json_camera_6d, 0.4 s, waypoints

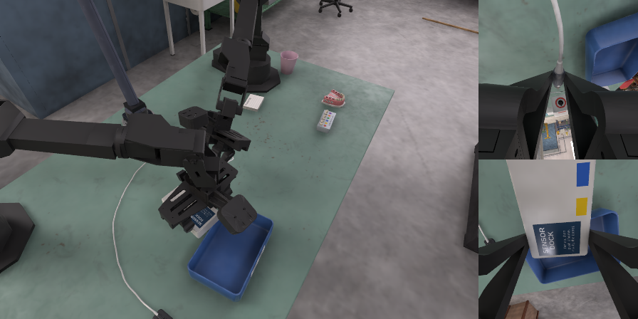R -73 115 561, -4 65 76, 68 -54 50, 61. L -65 25 657, -27 92 28, 69 39 -61, 12. Camera 608, 2 -66 -75
{"right": {"position": [-0.073, 0.115, 0.561], "rotation": [-0.732, -0.540, 0.415, 0.680, -0.541, 0.496], "gripper": 0.061}, "left": {"position": [-0.065, 0.025, 0.657], "rotation": [0.668, -0.034, 0.744, 0.694, 0.390, -0.605], "gripper": 0.012}}

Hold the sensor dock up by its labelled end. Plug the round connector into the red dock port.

{"right": {"position": [-0.073, 0.115, 0.561], "rotation": [-0.733, -0.540, 0.415, 0.679, -0.541, 0.496], "gripper": 0.056}, "left": {"position": [-0.086, 0.039, 0.645], "rotation": [0.686, -0.009, 0.727, 0.667, 0.407, -0.624], "gripper": 0.002}}
